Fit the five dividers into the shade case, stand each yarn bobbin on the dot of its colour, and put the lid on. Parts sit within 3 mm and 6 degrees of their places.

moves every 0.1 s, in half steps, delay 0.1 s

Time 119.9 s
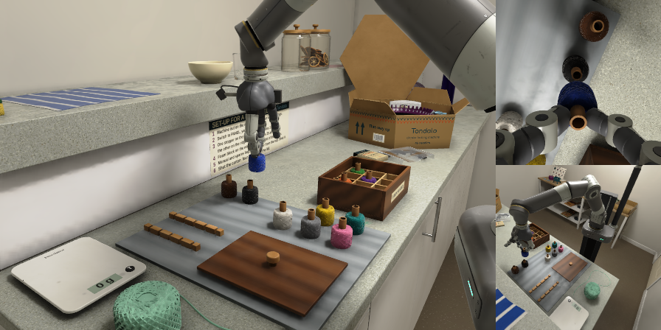C518 R506572495502600507529492595012t500481676i530609669m500516678r470608669e542474404

R600504508500524500500
R602504509499524497500
R602502509499524497500
R602502509500526500500
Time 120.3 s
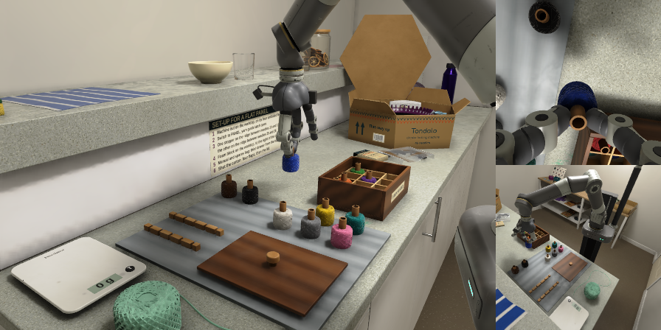C518 R529573497504600507547492588012t500481676i530609669m500516678r470607670e549468403

R602502509500526500500
R602504509498524499500
R599504509498524499500
R600504508500524500500
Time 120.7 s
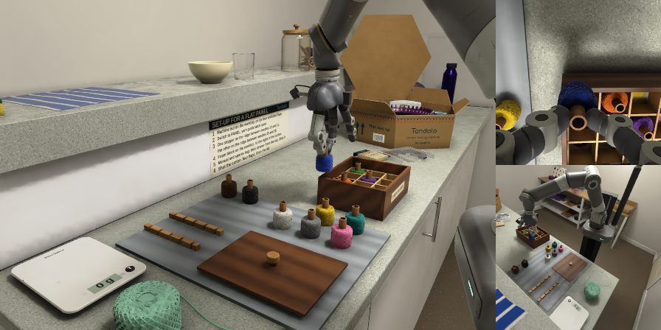C518 R552573499504600506563493577012t500481676i530609669m500516678r470607670e555465404

R598502507501524498500
R587500506501522498500
R568502506498518499500
R542502506498510499500
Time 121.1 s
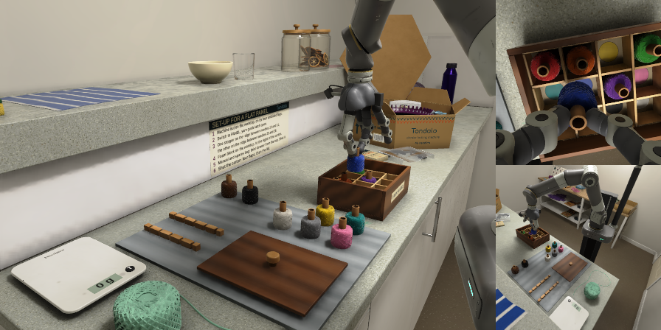C518 R572574500505600505576493565012t500481676i530609669m500516678r470607670e561463406

R518500502
hold
hold
hold
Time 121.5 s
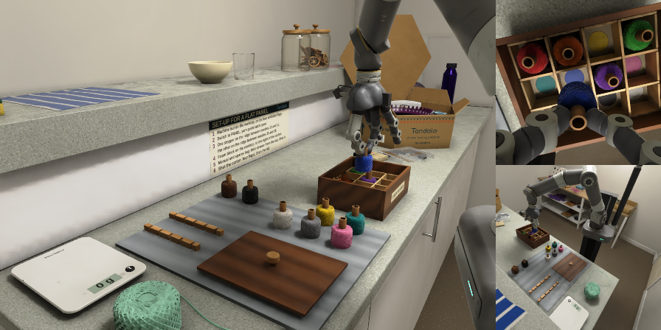C518 R576574500506600504577493563012t500481676i530609669m500516678r470607670e562463408

R502514501
R502530501502500501500
R500544500
R501550498
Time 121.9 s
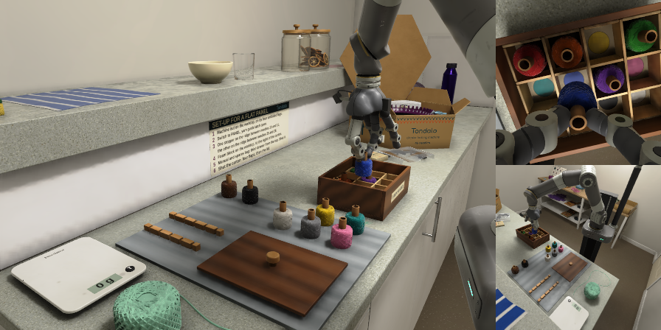C518 R576578500505600505577493563012t500481676i530609669m500516678r470607670e561464409

R501552498
R498552499
R498546499
R500534500
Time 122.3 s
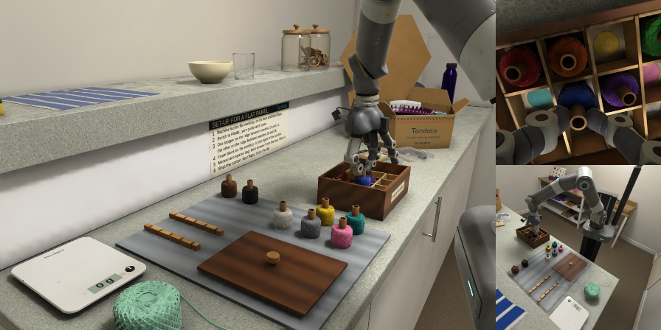C518 R576590500506600505577493563012t500481676i530609670m500516678r470607670e559468414

R500522500
R500512500t500503499i500505496m500496499
R500506500t500501500i500502499m500499500
Rt500499500i500501500m500501500
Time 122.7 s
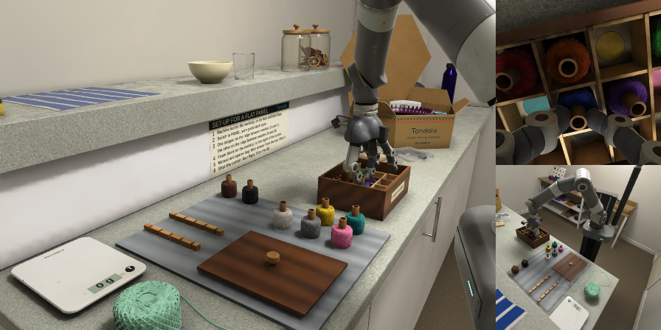C518 R576595500505600505577493563012t500481676i530609670m500516678r470607670e558471416

Rt500497500m500502500
Rt500496500m500503500
Rt500495500m500504500
hold
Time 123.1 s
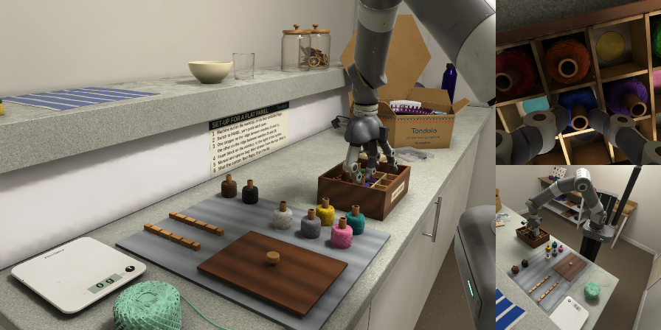C518 R576595500505600505577493563018t500478676i530609670m500519679r470607670e558471416

Rt500499500i500502499r500501499
hold
hold
R500472500
R499444497
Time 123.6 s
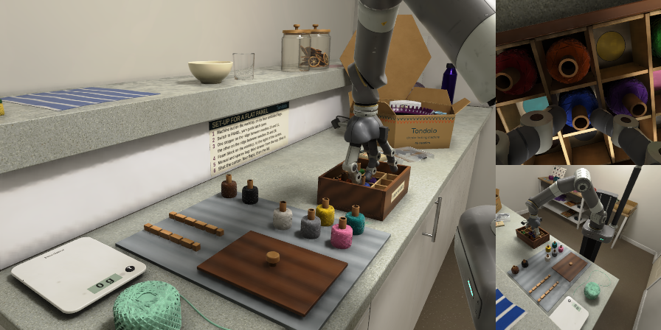C518 R576595500505600505577493563022t500476676i530610669m500522679r470608669e558471416

R488430482i500507495r500508495
R472434465t500499500i500510492m500501500r500512492
R452462445r500513491
R441494429i500508493r500509493
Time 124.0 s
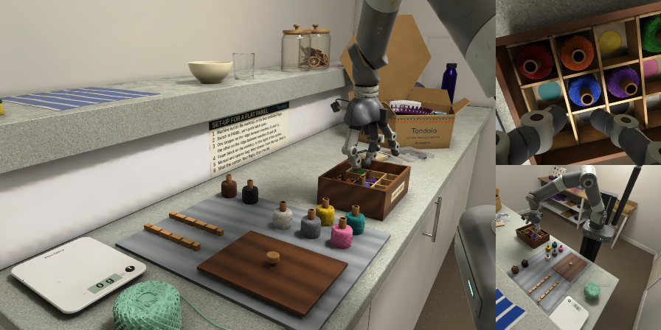C518 R573581496505600506578492563022t500476676i530615665m500522679r470615665e560464407

R436508423i500509492r500505496
R436510423r500503497
R436510423i500505496
R436508423i500505496
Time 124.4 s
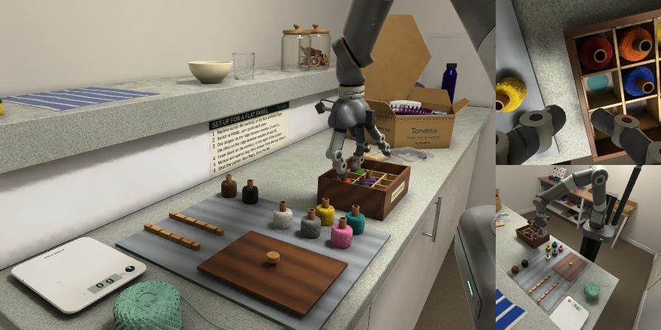C518 R559581480505600506578492563024t500475676i530621661m500523679r470624658e559458393

R436508423498498499500
R436510423i500502498
R437510424
R440508428i500502498
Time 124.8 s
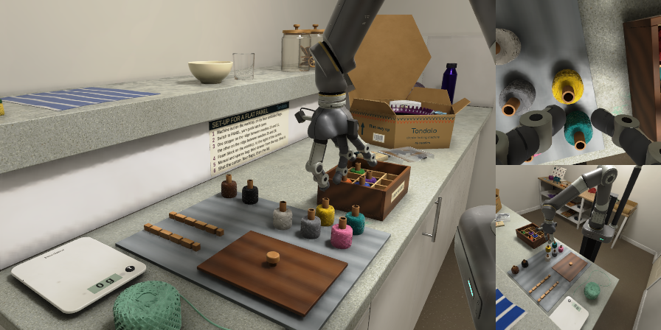C518 R544583463506600505577492563024t500475676i530623658m500523679r470624657e559455382

R453506441
R465504458
R481502478e493502486
Re493502493
